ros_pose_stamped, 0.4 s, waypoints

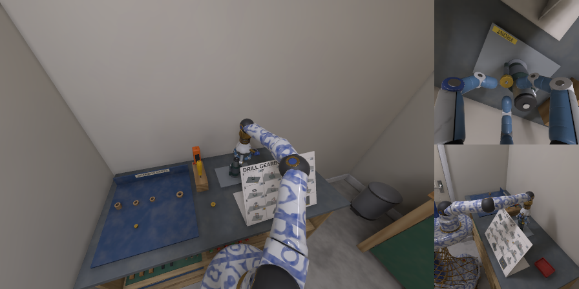R 652 -99 123, 0 0 -100, -12 99 0, 35, tips 0 -26 132, 22 13 132, -22 13 132. Base. Camera 26 139 754, 78 -11 -61, -13 -99 0
pose: {position: {x: 0.6520, y: -0.0987, z: 0.1232}, orientation: {x: -0.059, y: 0.998, z: 0.002, w: 0.001}}
gripper: {position: 0.0349}
thumb: {thumb_x: 0.0000, thumb_y: -0.0256, thumb_z: 0.1322}
index: {index_x: 0.0219, index_y: 0.0131, index_z: 0.1322}
middle: {middle_x: -0.0218, middle_y: 0.0126, middle_z: 0.1319}
base: {forward: 0.0000, left: 0.0000, turn_left: 0.000}

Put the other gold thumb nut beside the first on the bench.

pose: {position: {x: 0.6518, y: -0.0974, z: 0.0994}, orientation: {x: -0.058, y: 0.998, z: 0.002, w: 0.003}}
gripper: {position: 0.0345}
thumb: {thumb_x: 0.0000, thumb_y: -0.0257, thumb_z: 0.1322}
index: {index_x: 0.0220, index_y: 0.0131, index_z: 0.1322}
middle: {middle_x: -0.0219, middle_y: 0.0126, middle_z: 0.1319}
base: {forward: 0.0001, left: 0.0000, turn_left: 0.000}
